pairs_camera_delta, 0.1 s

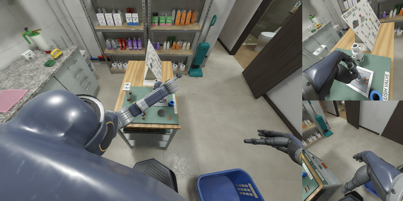R 429 150 415, -39 12 91, 90 -16 40, 96, tips 15 -12 123, 21 106 124, 4 106 125, -13 107 122, -28 104 102. L 85 -74 775, 22 39 89, 67 61 -43, 14, tips 15 -30 124, 24 -58 125, 6 -61 125, -10 -43 56, -22 -42 51. Head 32 53. Camera 726, -1 -60 -80

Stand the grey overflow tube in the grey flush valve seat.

R: position x=+0 y=+0 z=+0 rotation rx=+0.0 ry=+0.0 rz=+0.1 | L: position x=+1 y=+1 z=+1 rotation rx=-0.1 ry=+0.0 rz=+0.0 grip=-14 thumb thumb_x=+1 thumb_y=-4 thumb_z=-1 index index_x=+0 index_y=+2 index_z=-1 middle middle_x=+0 middle_y=+3 middle_z=-1 ring ring_x=+0 ring_y=+0 ring_z=+0 little little_x=+1 little_y=+1 little_z=+1
